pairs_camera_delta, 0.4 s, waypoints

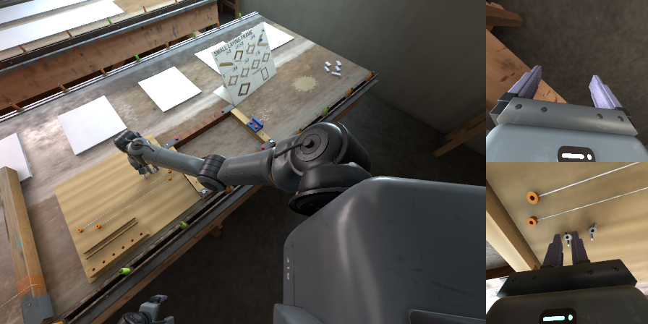R -414 31 840, 1 50 87, -81 51 -29, 20. L -316 568 677, 0 50 87, -12 86 -49, 94. Base. Head -83 60. Camera 1564, 0 -50 -87

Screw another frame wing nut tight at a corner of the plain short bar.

R: position x=+0 y=+3 z=+6 rotation rx=+0.0 ry=-0.1 rz=+0.0 grip=-20 | L: position x=+0 y=+0 z=+0 | base forward=+0 left=+0 turn_left=+0.0
